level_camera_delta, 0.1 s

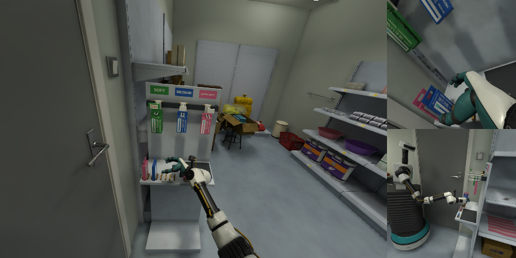R -104 515 615, -96 29 3, 3 0 100, 76, tips 15 1 125, 24 92 126, 6 93 125, -10 40 66, -21 39 59. Base. Head -35 16. Camera 602, 4 41 91, 100 -10 0

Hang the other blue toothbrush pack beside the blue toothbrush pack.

R491509500500492499501t500500500i500500500m500500500r500500500l500500499 B500500500 E501500
